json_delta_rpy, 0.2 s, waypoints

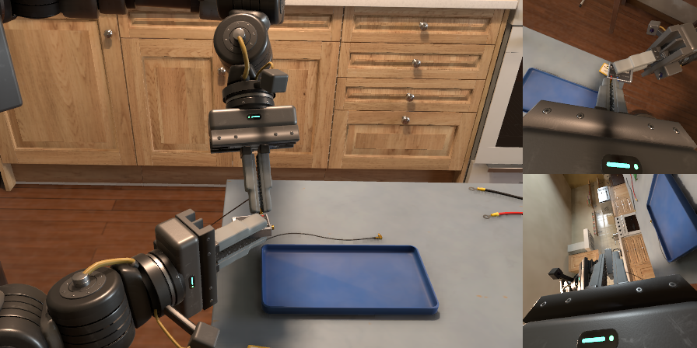R 625 238 185, 8 100 0, 0 0 -100, 11. L 601 272 196, 55 -39 -74, -57 -82 0, 3. Camera 972 -104 582, -59 60 -54, 71 71 2

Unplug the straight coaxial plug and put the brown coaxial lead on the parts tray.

{"right": {"position": {"x": 2.7, "y": -2.0, "z": -0.2}, "rotation": {"roll": -0.1, "pitch": -0.1, "yaw": -0.6}, "grip": 0.00}, "left": {"position": {"x": -8.7, "y": 6.2, "z": -0.1}, "rotation": {"roll": 0.3, "pitch": 0.2, "yaw": 0.0}, "grip": 0.00}}
